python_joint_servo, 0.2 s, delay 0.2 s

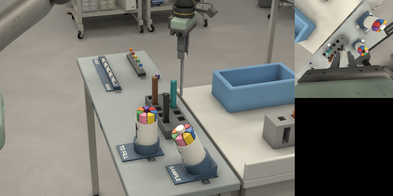R joints -6 51 -35 48 26 87 20, 702 -86 301, 0 0 -100, -62 -78 0, 23. Torso joints 542. Base. Camera 238 -1338 859, 24 85 -47, 96 -27 0
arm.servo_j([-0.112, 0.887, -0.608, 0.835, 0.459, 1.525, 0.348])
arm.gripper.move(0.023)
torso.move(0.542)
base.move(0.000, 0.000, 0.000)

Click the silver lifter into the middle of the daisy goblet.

arm.servo_j([-0.209, 0.625, -0.692, 1.297, 0.392, 1.355, 0.203])
arm.gripper.move(0.000)
